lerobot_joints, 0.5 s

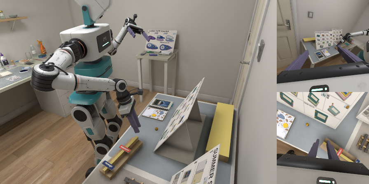R joints 95 78 -120 122 -116 57 49, 412 -350 98, 28 1 -96, 5 -100 0, 33. L joints -21 46 68 129 -55 89 -8, 314 314 416, 55 -76 -35, -66 -65 37, 128. Torso joints 390. Base. Camera 605 -1027 704, -22 85 -49, 97 22 -6
{"right_j1.pos": 95.0, "right_j2.pos": 77.7, "right_j3.pos": -120.0, "right_j4.pos": 121.6, "right_j5.pos": -116.3, "right_j6.pos": 56.9, "right_j7.pos": 49.4, "right_grip.pos": 26, "left_j1.pos": -20.7, "left_j2.pos": 46.4, "left_j3.pos": 67.9, "left_j4.pos": 129.0, "left_j5.pos": -55.5, "left_j6.pos": 88.7, "left_j7.pos": -7.9, "left_grip.pos": 100, "t1.pos": 390.3, "forward.pos": 0.0, "left.pos": 0.0, "turn_left.pos": 0.0}

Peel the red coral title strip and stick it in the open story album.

{"right_j1.pos": 93.7, "right_j2.pos": 88.9, "right_j3.pos": -117.3, "right_j4.pos": 120.5, "right_j5.pos": -118.5, "right_j6.pos": 59.8, "right_j7.pos": 59.2, "right_grip.pos": 26, "left_j1.pos": -20.7, "left_j2.pos": 46.4, "left_j3.pos": 67.9, "left_j4.pos": 129.0, "left_j5.pos": -55.5, "left_j6.pos": 88.7, "left_j7.pos": -7.9, "left_grip.pos": 100, "t1.pos": 390.3, "forward.pos": 0.1, "left.pos": 0.0, "turn_left.pos": 0.0}
